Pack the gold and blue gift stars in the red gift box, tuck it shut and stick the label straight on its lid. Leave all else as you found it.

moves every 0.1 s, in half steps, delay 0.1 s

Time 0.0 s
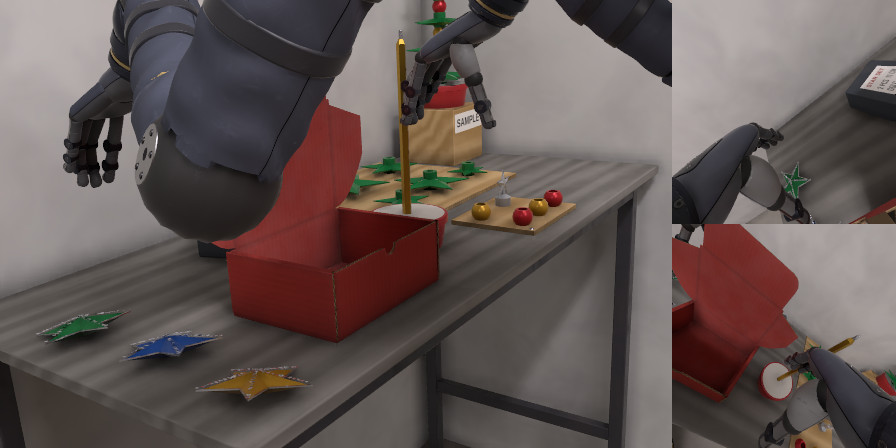C516 R533538494500600500422500563096t515488623i521606624m504606625r487607622l472604602e619531462 L439545462500600500578500437096t515512623i521394624m504394625r487393622l472396602e477526374

hold
R498500501
R496500501 L496500501 B499500500
R495500504 L492500503 B497500499
R493500504 L493500504 B495500499
R491498505 L494498506 B494500498
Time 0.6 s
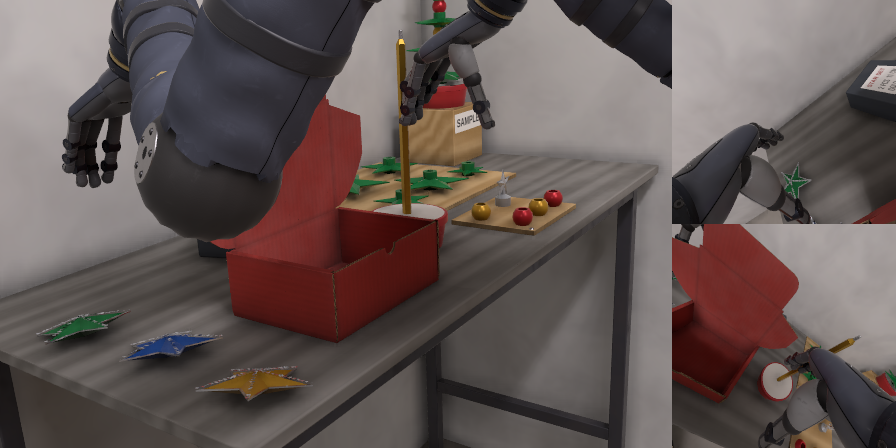C516 R533538494500600500423500563096t515488623i521606624m504606625r487607622l472604602e618532462 L439545462500600500578500437096t515512623i521394624m504394625r487393622l472396602e477526374

R488498508 L490498508 B493500498
R485500511 L484500510 B491500498
R483500512 L482500508500498500500 B490500498
R480500511500498500500 L482498508 B489500497
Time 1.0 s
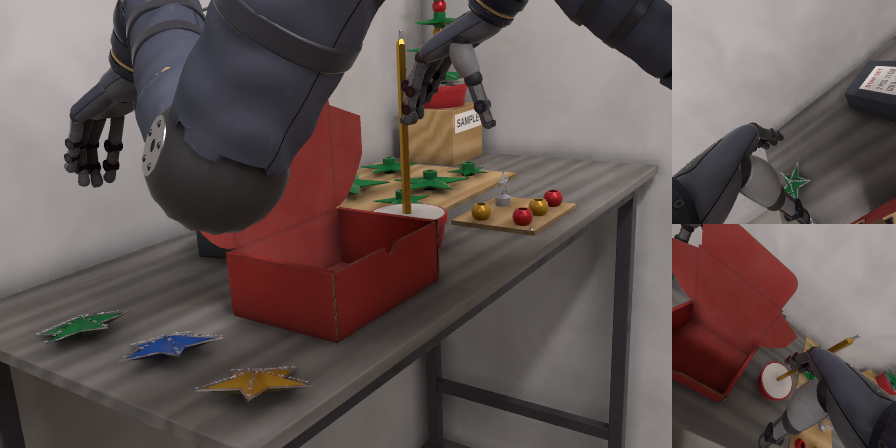C516 R533538494500600500423500564096t515488623i521606624m504606625r487607622l472604602e618532462 L439545463500600500577500437096t515512623i521394624m504394625r487393622l472396602e479524374

R479500513 L480498511 B488500497
R478500516 L479498513 B487500496
R475498515 L477500512 B486500496
R474500515500498500500 L475500513500498500500 B486500496
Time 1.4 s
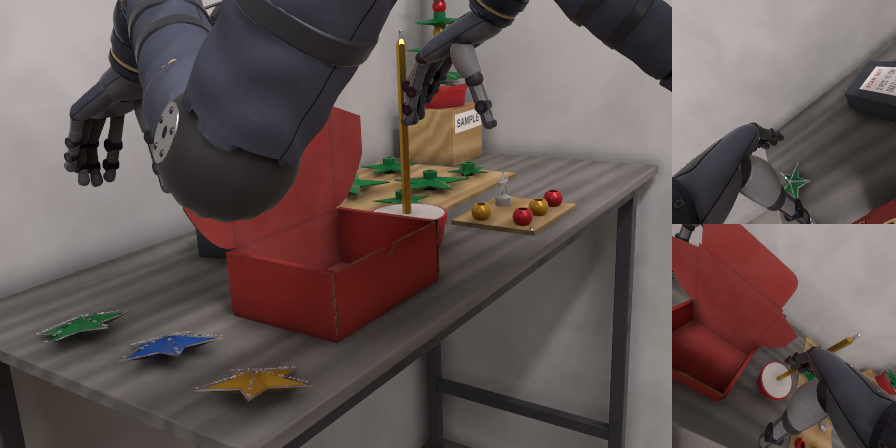C516 R534538494500600500423500564096t515488623i521606624m504606625r487607622l472604602e618533461 L440545463500600500577500436096t515512623i521394624m504394625r487393622l472396602e481522374

R472500518 L472500512 B485500497
R470500519 L472500512 B484500496
R470498519 L470498512500498500500 B484500496
R470498519501498502500 L471498514 B484500496
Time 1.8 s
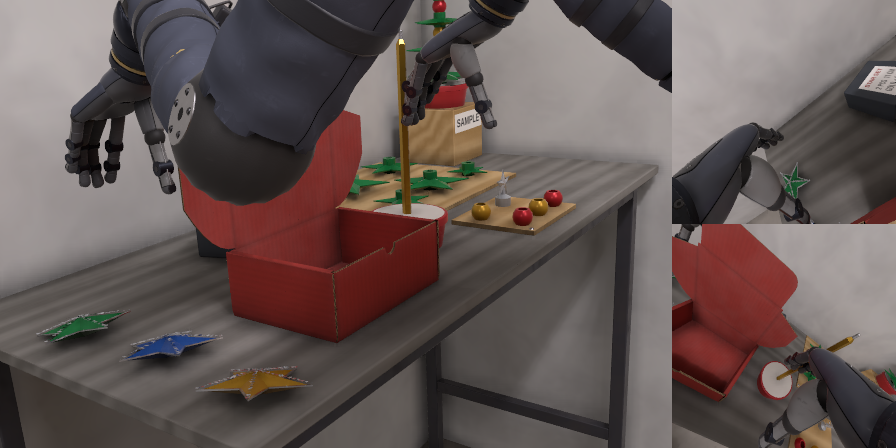C516 R534538494501600500423501564096t515488623i521606624m504606625r487607622l472604602e617533460 L440545463500600500577500436096t515512623i521394624m504394625r487393622l472396602e484519375

R468500519 L471500514501498502500 B484500496
R468500519500498500500 L473500513 B483500496
R470500519 L471498514 B483500496
R470498517 L473500513500498500500 B484500496
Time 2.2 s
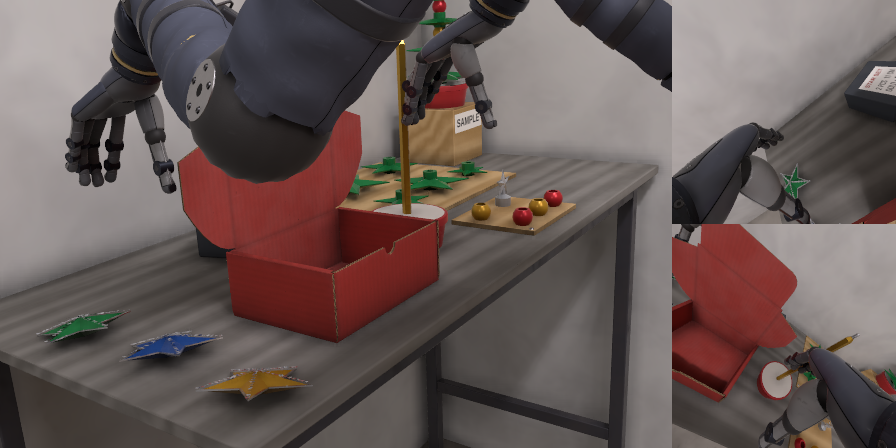C516 R534538494500600499423501563096t515488623i521606624m504606625r487607622l472604602e617532459 L440545463500600500577500436096t515512623i521394624m504394625r487393622l472396602e488515375

R470498517501498502500 L472500512 B485500496
R470500519 L472500512500498500500 B485500497
R472500518500498500500 L474500511 B486500497
R475500515 L476500510 B487500497
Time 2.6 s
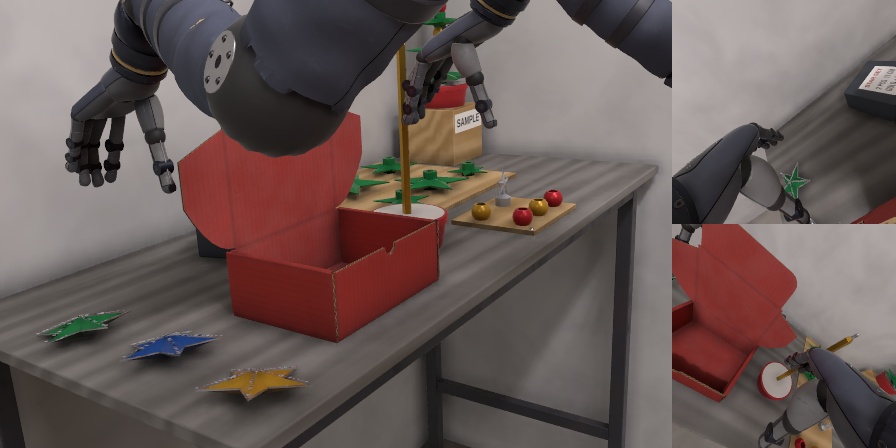C516 R534538494500600499423500563096t515488623i521606624m504606625r487607622l472604602e617531457 L440545463500600499577499436096t515512623i521394624m504394625r487393622l472396602e491511375

R477500514 L478500510503498501500 B487500497
R477500514 L480500509 B488500497
R480500511502498499500 L482498508500498500500 B489500497
R482500508 L482498508 B491500497
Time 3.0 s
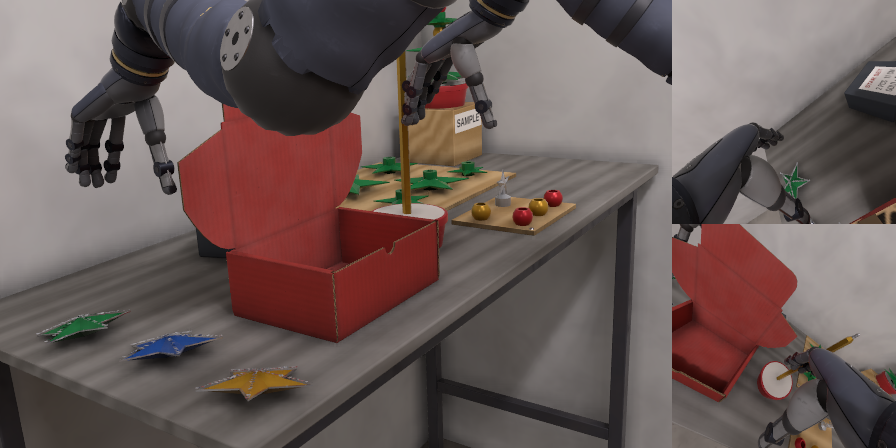C516 R534538494500600500423500564096t515488623i521606624m504606625r487607622l472604602e617530455 L440545463500600500577500437096t515512623i521394624m504394625r487393622l472396602e493508375

R484500510 L483500506 B492500498
R484498508 L486502503 B493500499
R487500505500498500500 L488500502500498500500 B494500499
R491500503 L492498501 B496500499
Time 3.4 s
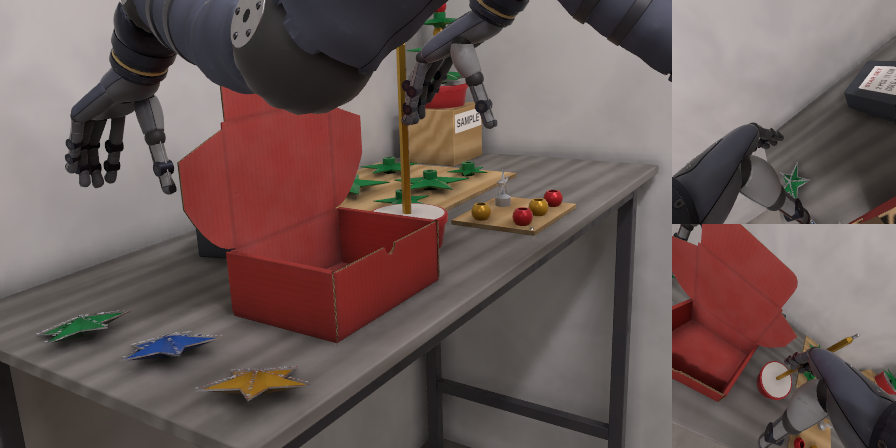C516 R534538494501600500423500564096t515488623i521606624m504606625r487607622l472604602e617529454 L440545463500600500577500436096t515512623i521394624m504394625r487393622l472396602e495505376

R494500502 L496500499 B497500499
hold
R497500499 L497500499
hold
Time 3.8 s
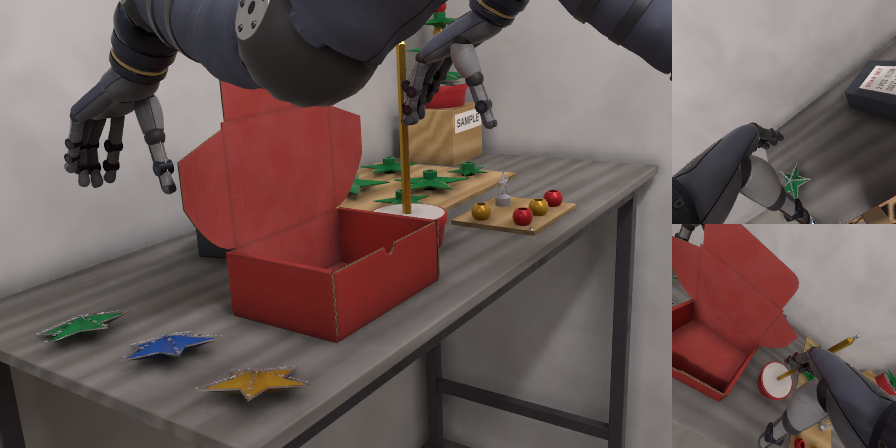C516 R534538494501600500423500563096t515488623i521606624m504606625r487607622l472604602e617529454 L440545462500600500577500437096t515512623i521394624m504394625r487393622l472396602e495505376

hold
hold
R500500500 L499500498
L500500500
hold
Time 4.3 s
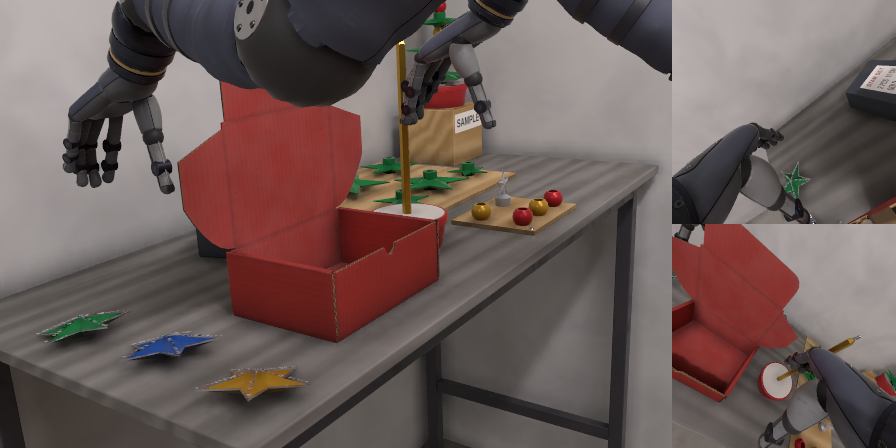C516 R533538493501600500422500563096t515488623i521606624m504606625r487607622l472604602e617529454 L439545462500600500578500437096t515512623i521394624m504394625r487393622l472396602e495505375

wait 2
R500498500 L500498500
Re496508506 Le498510501
Re491518510 Le496518499
Re487524511 Le494524500
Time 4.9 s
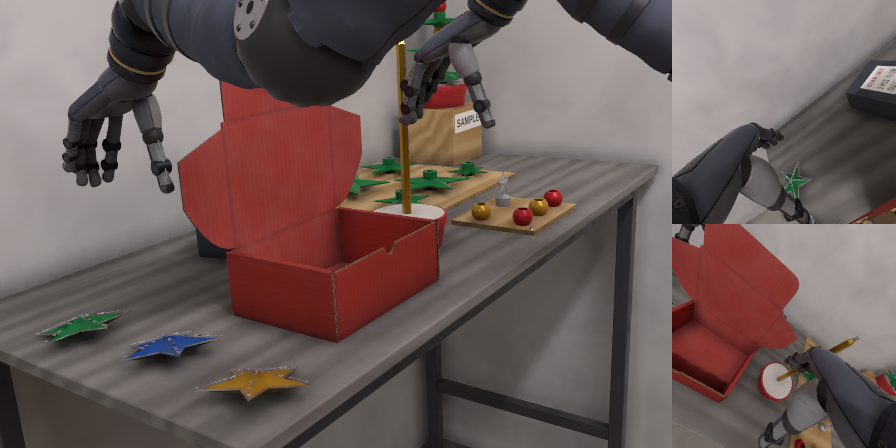C516 R533538493501600500422500563096t515488623i521606624m504606625r487607622l472604602e616531455 L439545462500600500578500437096t515512623i521394624m504394625r487393622l472396602e495507376

Re486524513 Le494524502
Re486524513 Le494526502
Re486522513 Le494524502
Re489520510 Le494520502
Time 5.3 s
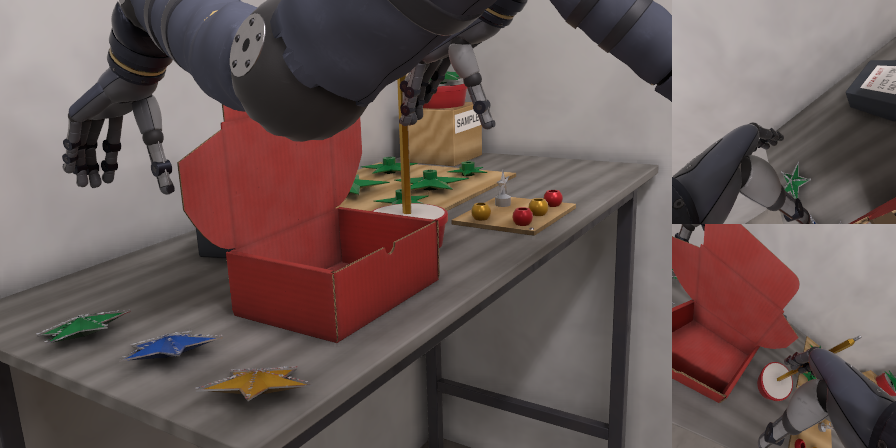C516 R533538494500600500422500563096t515488623i521606624m504606625r487607622l472604602e613536458 L439545462500600500578500437096t515512623i521394624m504394625r487393622l472396602e493512376

R500500500e492514507 L500500500e496514501
Re495508504 L500500500e498508501
hold
hold
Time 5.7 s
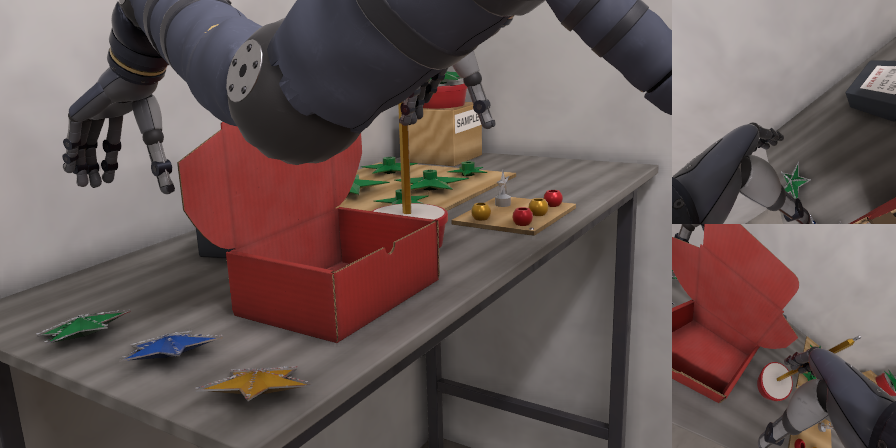C516 R533538494501600500422500563096t515488623i521606624m504606625r487607622l472604602e612538459 L439545462500600500578500437096t515512623i521394624m504394625r487393622l472396602e493515376

hold
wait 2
Li499500500m500507500r500502500
Li497500500m500533494r500520501l501508504
Li495500500m501555473r501551487l503537506
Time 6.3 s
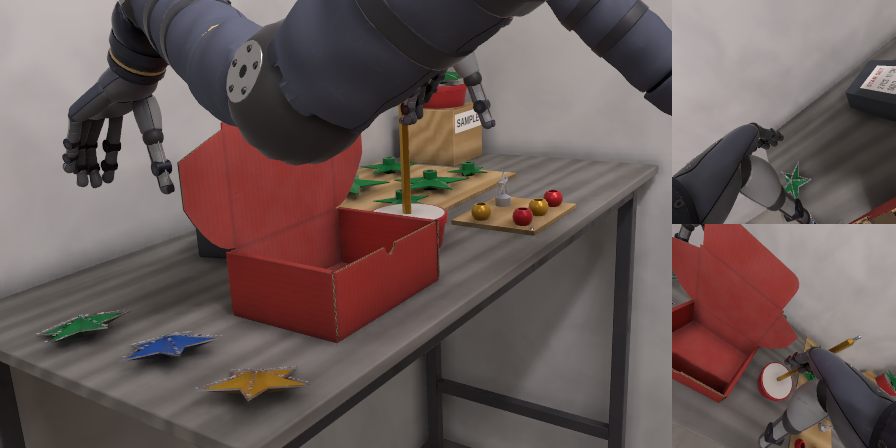C516 R533538494501600500422500563096t515488623i521606624m504606625r487607622l472604602e612538459 L439545462500600500578500437096t515512623i520394624m504406625r487399622l472397603e493514376

Li495500500m502550457r502562457l507561486
Lm502527461r502541448l506553460
Lr502514463l505526456
Lm500503492r501501487
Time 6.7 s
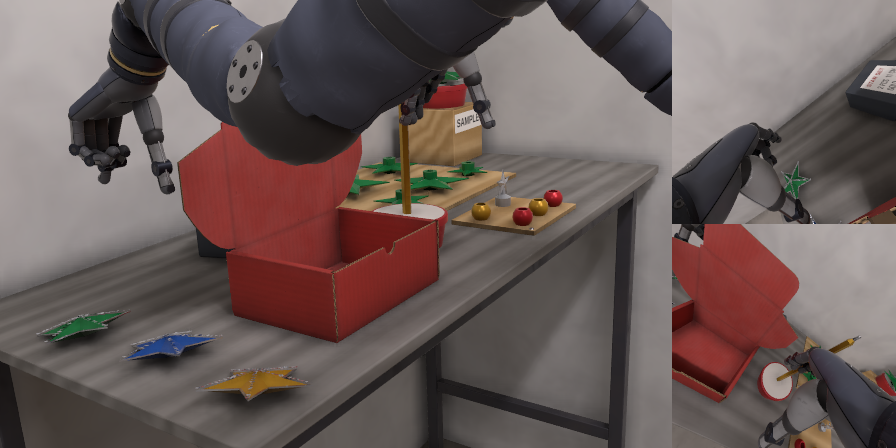C516 R533538494501600500422500563096t515488623i521606624m504606625r487607622l472604602e612538459 L439545462500600500578500437072t515512623i515395624m506456580r490460572l479462571e493514376

Lm500500495
Lm500500496r500500498
Ll500500498
Lr500500498
Lr500500498l500500498
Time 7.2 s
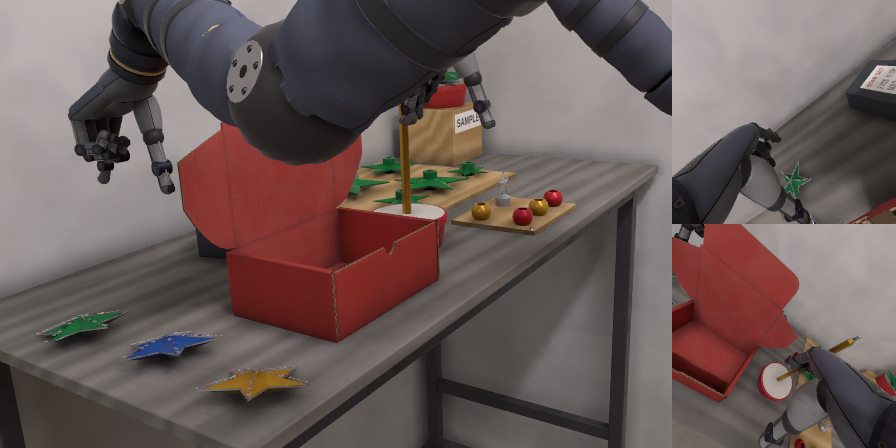C516 R533538494501600500422500563096t515488623i521606624m504606625r487607622l472604602e612538459 L439545462500600500578500437072t515512623i515395624m506457574r490460567l479462561e493514376

hold
hold
Ll500499499
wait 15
R498480494t500503501i500497501m500497500r500497500l500498501 L481500475499498498500t500497501i500508502
R496460489t500511501i500489501m500488500r500488500l500491504 L467502446496498495500t500489502i500517502
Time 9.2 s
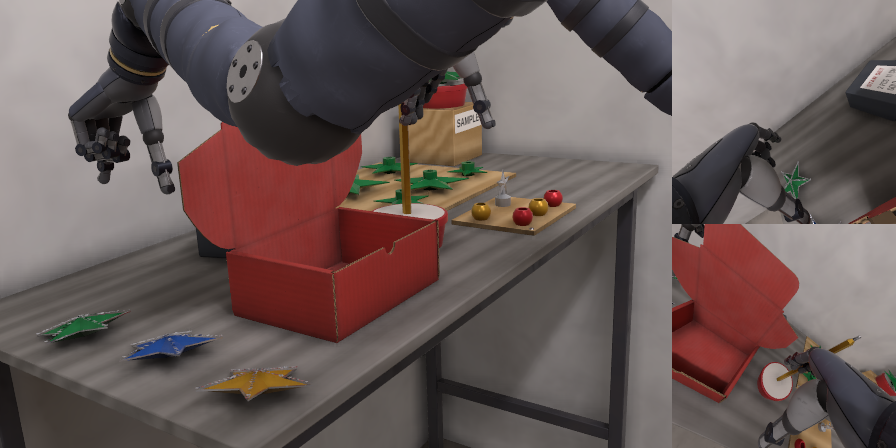C516 R533536493500600500422500563096t515488623i521605624m504606625r487606622l472604603e611538459 L438545460501600500578499437070t515512623i515396624m506457574r490460566l479461560e492515375

R493440485500498500500t500512501i500489501m500488500r500488500 L484512423496498495500t500489501i500516501
R490430482t500512500i500488500m500488500r500489500 L515522415496498495500t500488500i500511500e493548424
R483426487500498500500t500511500i500489500m500488500r500488500l501493503 L543528420t500490500i500503500e505554420
R473432496t500512500i500489500m500488500r500488500l501486503 L560528429497498497500t500496500i500501500e517554427
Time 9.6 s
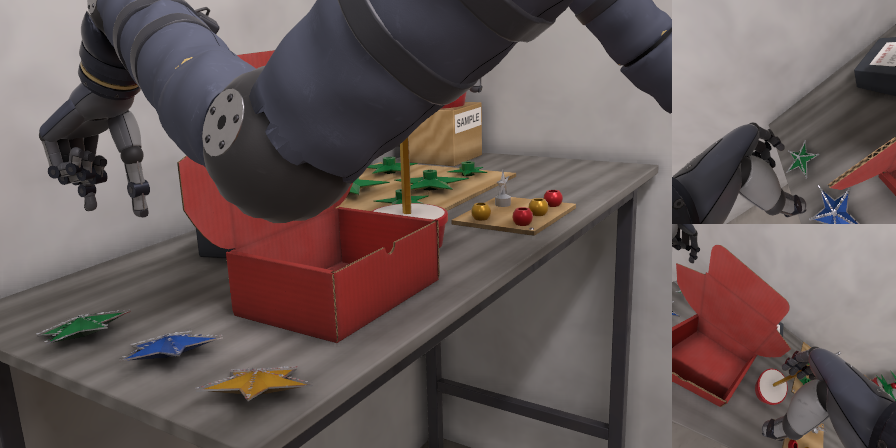C516 R530522490500600500422500562070t515504624i521589626m504590625r488590622l472594607e602532464 L440549443504600497579496438047t515497624i515413626m506457574r490460566l479461560e491524360

R459458516500498500500t500513500i500489500m500488500r500488500l500481502 L569532434t500492501i501511500m500500499r500499498l500500499
R447486531t500511500i500489500m500488500r500488500l500486501 L569532436497500497500t500498500i500502500m500499500r500499500
R445508538t500510500i500488500m500488500r500488500l500488500 L569532436496500495500t500497500m500500501
R446520540t500509500i500487500m500488500r500488500l500489500 L569532434t500499499m500500501r500500501
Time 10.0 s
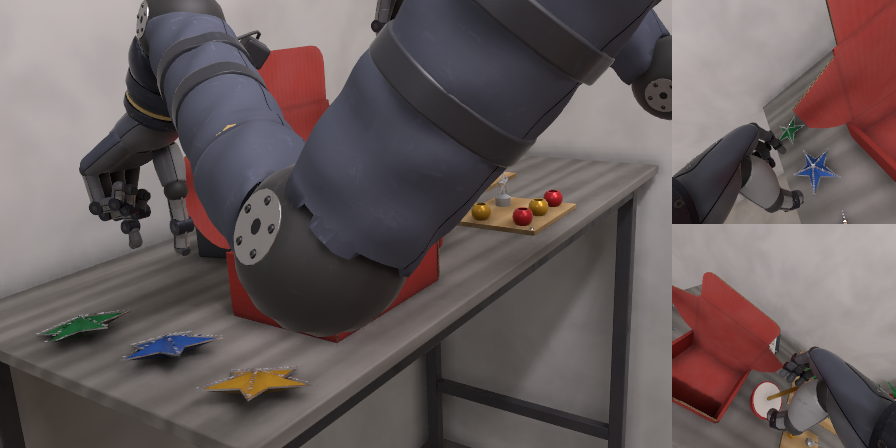C516 R520517496501600500421501561041t515518625i521574626m504574625r488574622l472574609e593526467 L455556428505600496579493439041t515492625i515417626m506456574r490459566l479461559e497535345

R448526539t500509500m500489500l500495500e484482510 L569532436499498496500t500495500i500507500m500500499r500500499
R450526540501498502500t500509500i500494500m500495500r500495500l500496500e494476519 L569532436t500485499i501519498m500500497r500500497l500500498
R451528542t500504500i500496500m500497500r500496500e491476518 L563542443497498497500t500501500i500498500m500500499r500501500l500500501
R452528539t500504500 L553556450m500500501
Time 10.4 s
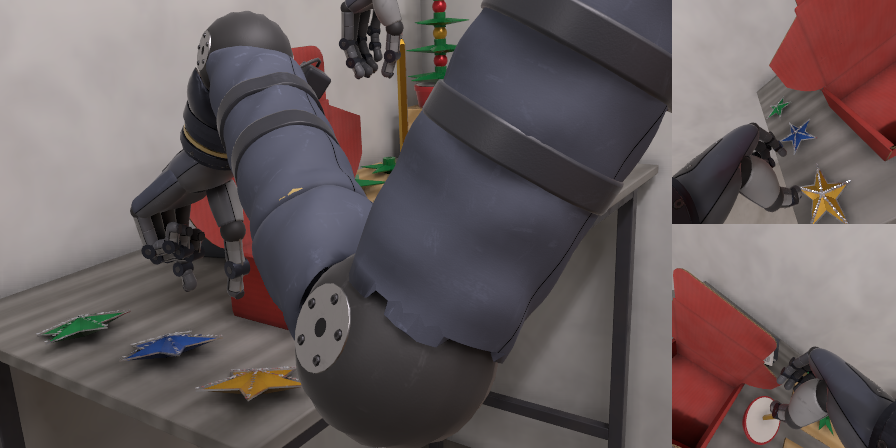C516 R509523504501600500420501561021t515528625i521564626m504565626r488565622l472567609e590520470 L469563415507600495580491440026t515483624i516427625m506456573r490460564l478461558e506541330

R458524533t500503499i500497499m500498499 L532562470r500500502
R468516524t500502500i500500499m500499500 L511558490t500503500
R484510514i500501500 L502538499
R496504506 L501514502
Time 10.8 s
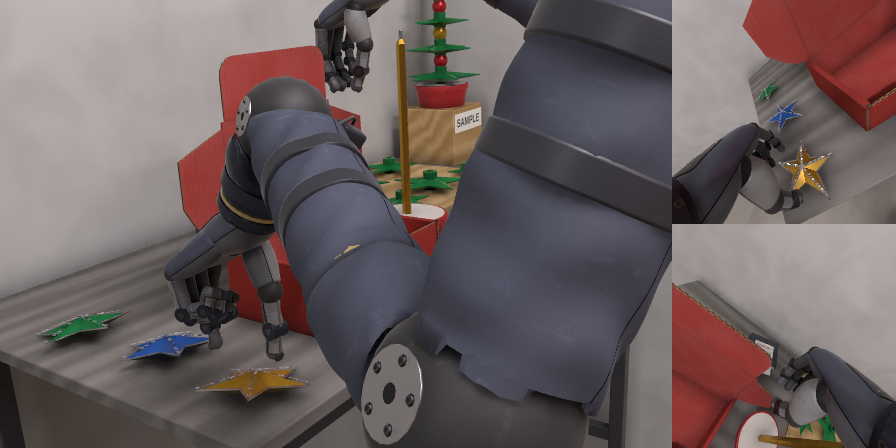C516 R501526509500600500420501561018t515530624i521563625m504563625r488564622l472566609e586517470 L474575411508600494580490440040t515491625i515416626m506456574r490460566l478461560e512544324

R501502502
hold
hold
hold
L500516500499500498500
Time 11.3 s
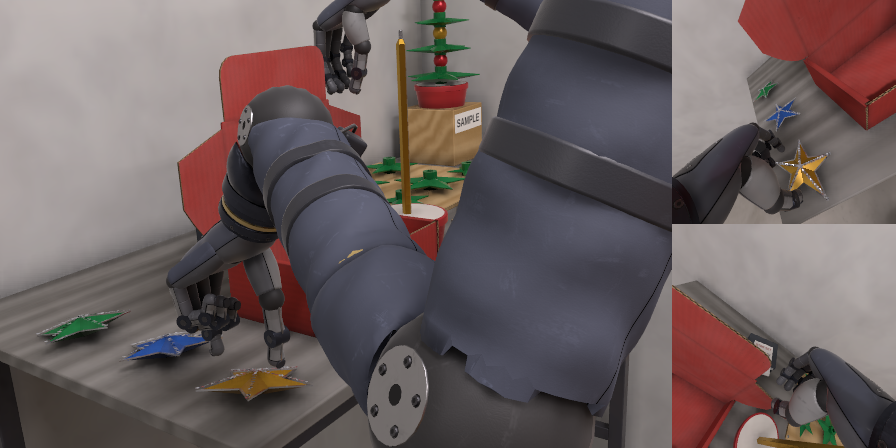C516 R501527510500600500421500561018t515530625i521564626m504563626r488564622l472566609e586518470 L474575411508600494580490441040t515491625i515416626m506456574r490460566l478461560e512544324

L502532499
L502534499
L500528500
L500522500
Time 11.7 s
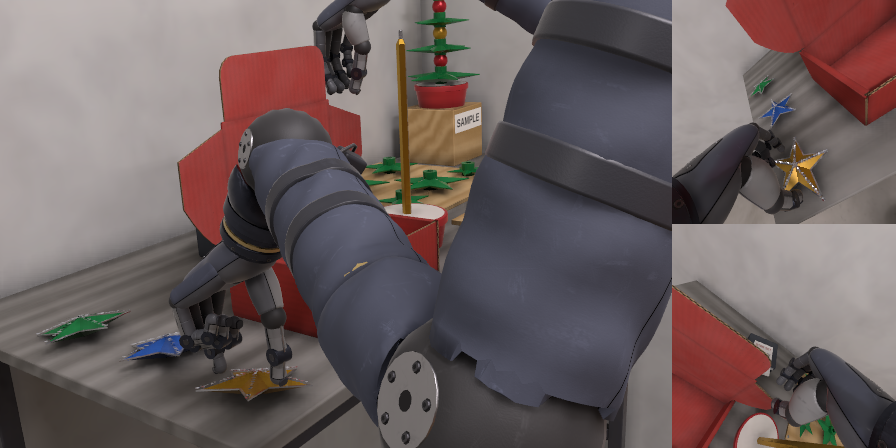C516 R501527510500600500421500561018t515530625i521564626m504563626r488564622l472566609e586518470 L474581411509599494580489441040t515491625i515415626m506456574r490460566l478461560e513544323

L502516499
L502508499
hold
hold
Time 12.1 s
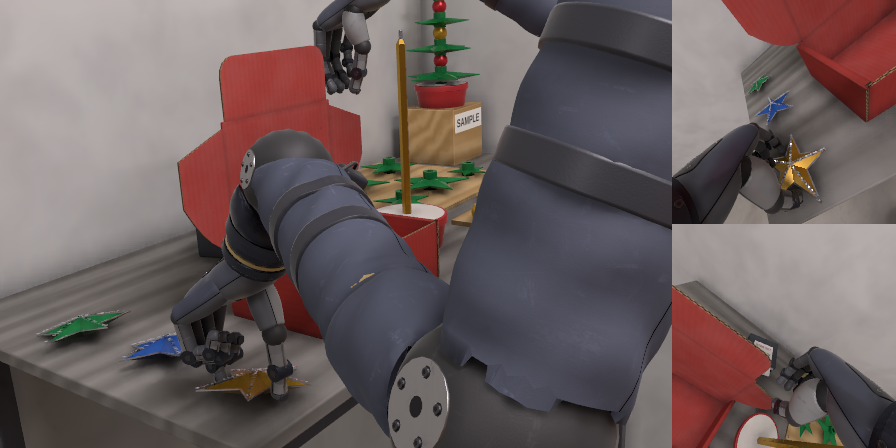C516 R501527510500600500421500561018t515530625i521564626m504563626r488564622l472566609e586518470 L474584411508600494580490441040t515491625i515416626m506456574r490460566l478461560e514545323

Lt500495500i500503500
Lt500488500i500511500
Lt500488500i500511500
Li500511500
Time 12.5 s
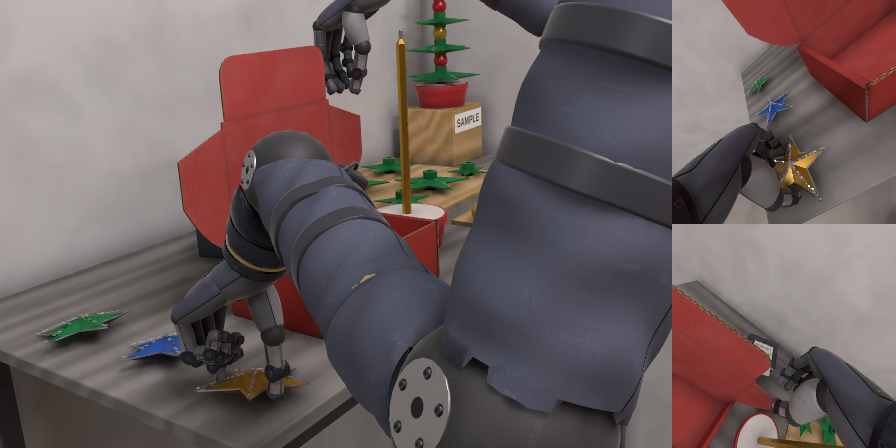C516 R501527510500600500421500561018t515530625i521564626m504563626r488564622l472566609e586518470 L474584411508600494580490440028t515482625i515422626m506456574r490460566l478461560e514545323

Lt500498499i501503499m500500499r500500499l501500499
Lt500495499i501507499m500500497r500500497l501500497
Li501506499
Lt501493499i501508499m500500497r500500497l501500497
